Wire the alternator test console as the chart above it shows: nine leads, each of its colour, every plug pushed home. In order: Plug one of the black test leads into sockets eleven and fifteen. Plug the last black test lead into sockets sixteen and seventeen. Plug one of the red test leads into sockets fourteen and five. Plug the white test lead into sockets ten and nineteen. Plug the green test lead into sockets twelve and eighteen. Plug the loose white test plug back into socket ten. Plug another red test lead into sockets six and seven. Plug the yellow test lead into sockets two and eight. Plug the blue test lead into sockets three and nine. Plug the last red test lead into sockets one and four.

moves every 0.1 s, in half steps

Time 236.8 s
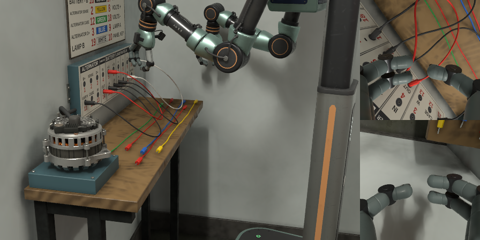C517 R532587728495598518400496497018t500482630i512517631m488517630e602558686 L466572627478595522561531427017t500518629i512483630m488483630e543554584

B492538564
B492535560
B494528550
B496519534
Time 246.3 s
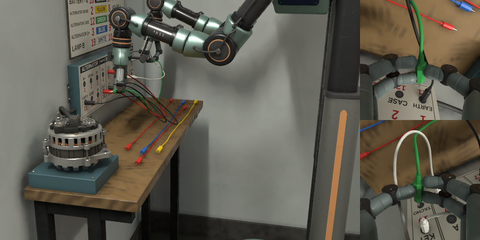C517 R472578687489599493450489414006t500486629i512510630m488508631e554543673 L454586592492600498508499400007t500512628i512489630m488489630e535544571

R470538408516456508500t500519488i500486492m500487491 L481512509502536506500
R469538404518458507500 L479512505504534505500
R462540411516462505500 L471518501504528505500
R458540456517474503500 L461524504504522505500
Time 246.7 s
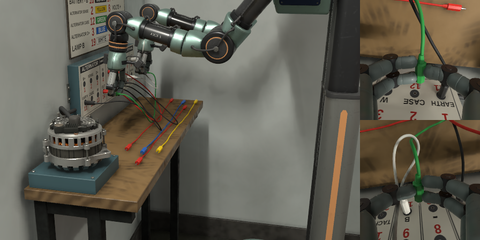C517 R465587674487599499474496404006t500487630i512510631m488509631e551542662 L449589593488599502484500401007t500512628i512489630m488489630e532542570

R456532480 L460522517501512502500
R463522487 L468518514
R479510485 L483510500
R491502481
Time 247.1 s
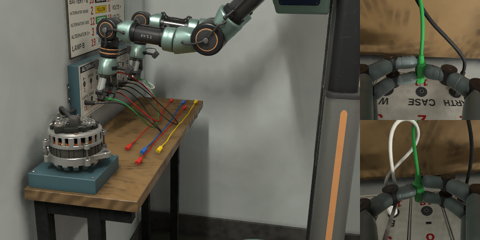C517 R459593674487599499479496402006t500487630i512510631m488510631e546537663 L442593597488599502478500402007t500512628i512489630m488489630e525537570

hold
L502498496501500502500
hold
hold
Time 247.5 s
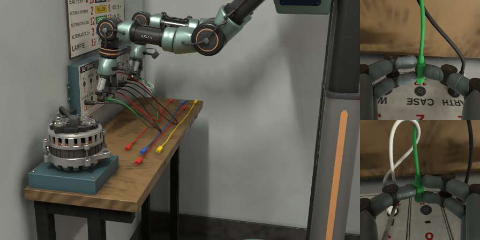C517 R458593674485599500479497402006t500487630i512510631m488510631e546537663 L442593597487599503478500402007t500512628i512489630m488489630e526537570

R498498484506498498500
R500498483
L501498494
L500498493
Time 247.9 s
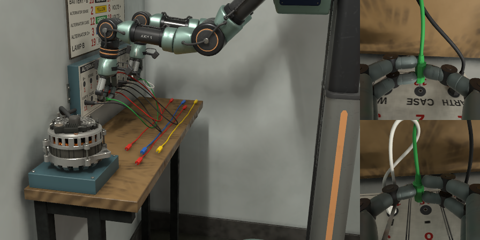C517 R458593674485599500479497402006t500487630i512510631m488510631e546537663 L442593596487599503478500402007t500512628i512489630m488489630e526537570

hold
hold
R498498484
L501498494
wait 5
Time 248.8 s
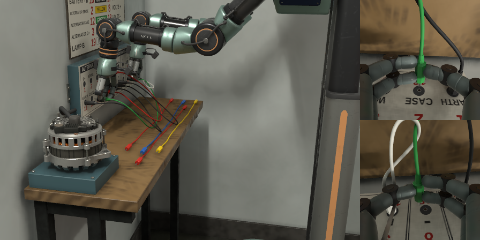C517 R458593674485599500480497402006t500487630i512510631m488510631e546537663 L441593596487599503478500402007t500512628i512489630m488489630e525537570

R495498479508498501500 L496496495
R491498477510496503500 L490496497501502502500
R488498474511496505500
R487496472511496505500 L496498495
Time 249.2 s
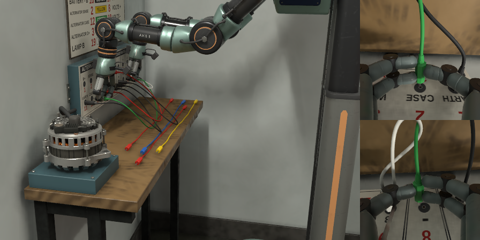C517 R457593673482598502481499402006t500487630i512510631m488510631e546538662 L440593597486599503477500403007t500512628i512489630m488489630e524536570

R487500472 L496502495
R485502476 L492504496
R484502477 L489504495
R484498477 L488498494
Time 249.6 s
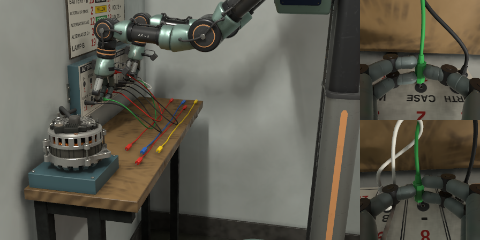C517 R455593674481598502481499402006t500487630i512510631m488509631e546537662 L439594597487599503477500403007t500512628i512489630m488489630e523535570

R485496476509498499500
hold
R485498476
hold
hold
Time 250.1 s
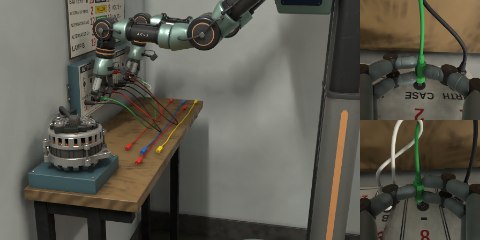C517 R455594674480598502482499402006t500487630i512510631m488509631e546537662 L438593597486599503478500403007t500512628i512489630m488489630e522534570

R495498479508498497500
R501498482506500498500
R504500482
hold
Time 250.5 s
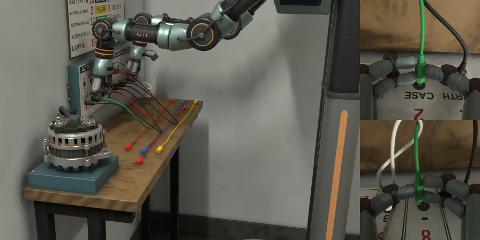C517 R456593674479598502481498402006t500487630i512510631m488510631e547538662 L438593597486599503478500403007t500512628i512489630m488489630e522534570

hold
hold
R496496478506498495500
R497494475507498492500
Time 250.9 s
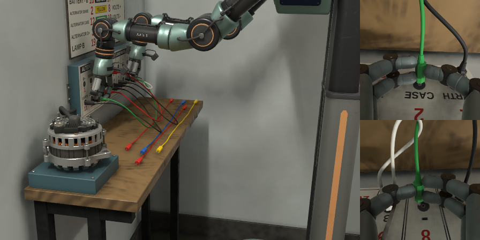C517 R456593674480598502482498402006t500487630i512510631m488510631e547538662 L438593597486599503477500403007t500512628i512489630m488489630e522534570

R496494474507498490500
R494494472507498490500
R491498474507498492500
R488502477
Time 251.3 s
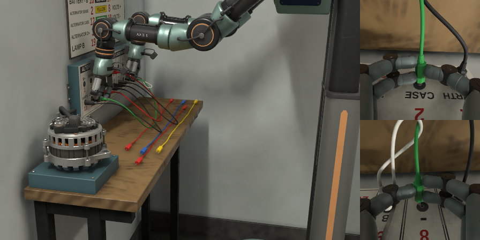C517 R456593673484599501482499402006t500487630i512510631m488510631e545536662 L438593597486599503478500403007t500513628i512489630m488489630e522534570

R484500477
R484496477 L498500497
R485496476 L498500497500500500500
hold
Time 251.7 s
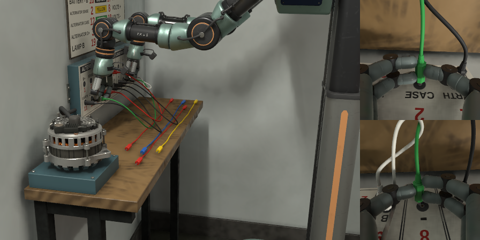C517 R455593673484599501482498402006t500487630i512510631m488510631e543535663 L438593597486599503478500402007t500513628i512489630m488489630e522534570

hold
hold
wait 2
R489496481
R492496489
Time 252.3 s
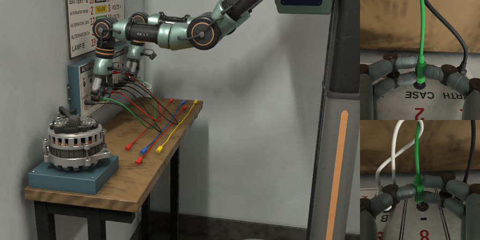C517 R455593673484599501482498402006t500487630i512510631m488510631e543535663 L438593597486599503478500402007t500513628i512489630m488489630e522533570

R494496492
R494496492
R495496494
R496496495
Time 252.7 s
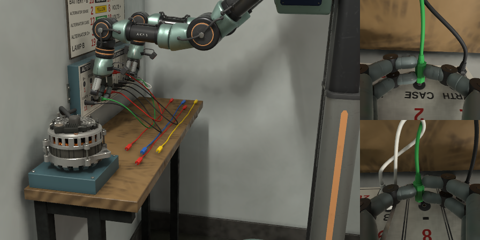C517 R456593674484599502483499402006t500487630i512510631m488510631e544535663 L438593597486599503478500403007t500512628i512489630m488489630e522534570

R496498498
R496498498
R497498500
R497500502
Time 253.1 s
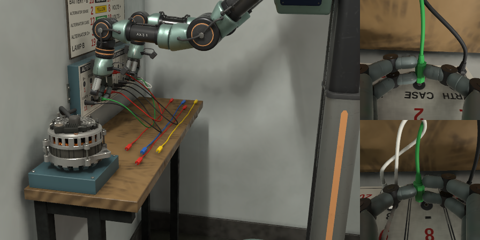C517 R456593675484599503483500402006t500487630i512511631m488510631e544535663 L438593597486599503478500403007t500512628i512489630m488489630e522534570

R497500502
R497500502
hold
hold
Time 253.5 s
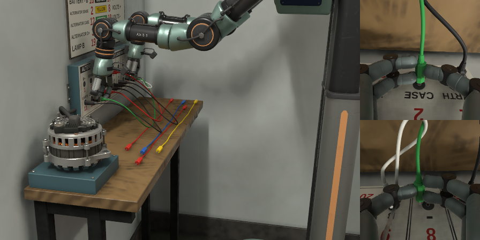C517 R456593676485599504483501402006t500488630i512511631m488511631e544535664 L438593597486599503477500403007t500512628i512489630m488489630e522534570

R499500498
hold
R500502497
hold
hold
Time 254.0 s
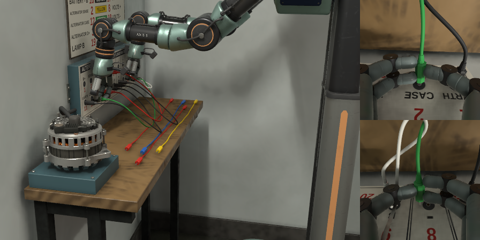C517 R456593676485599504483501402006t500488630i512511631m488511631e544535663 L438593597486599503478500403007t500512628i512489630m488489630e522534570

R508500497502500499500
R515500494
R520502493
R519502491
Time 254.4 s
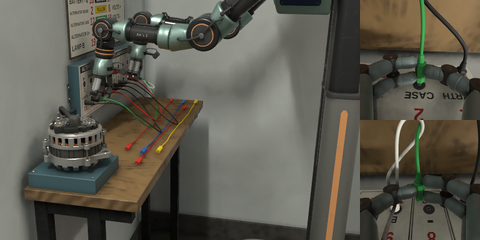C517 R459593675484599504483501402006t500488630i512511631m488511631e546538663 L438593597486599503478500403007t500512628i512489630m488489630e522534570

hold
hold
R502500496
hold
hold
